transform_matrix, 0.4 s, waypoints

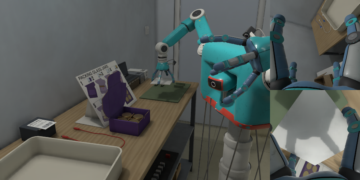R 217 -541 130, -4 1 -100, 53 85 -1, 126, tips 0 -98 106, 67 0 123, 0 97 107, -72 0 122. L 367 432 448, 89 -27 -37, -39 -86 -32, 126, tips 0 73 123, 73 0 123, 0 -73 123, -73 0 123. Base. Camera 629 925 584, -14 -94 -32, -99 16 -3
right matrix: -0.848 0.529 -0.039 0.217 0.529 0.849 0.010 -0.541 0.039 -0.012 -0.999 0.130; gripper: 0.126; thumb: 0.000 -0.098 0.106; index: 0.067 0.000 0.123; middle: 0.000 0.097 0.107; ring: -0.072 0.000 0.122
left matrix: 0.231 -0.390 0.891 0.367 -0.429 -0.863 -0.266 0.432 0.873 -0.321 -0.367 0.448; gripper: 0.126; thumb: 0.000 0.073 0.123; index: 0.073 0.000 0.123; middle: 0.000 -0.073 0.123; ring: -0.073 0.000 0.123
base: 0.000 0.000 0.000

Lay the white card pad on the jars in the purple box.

right matrix: -0.840 0.543 0.012 0.277 0.542 0.840 -0.011 -0.454 -0.017 -0.003 -1.000 0.130; thumb: 0.000 -0.098 0.105; index: 0.059 0.000 0.125; middle: 0.000 0.099 0.105; ring: -0.066 0.000 0.124
left matrix: 0.231 -0.390 0.891 0.367 -0.429 -0.863 -0.266 0.432 0.873 -0.321 -0.367 0.447
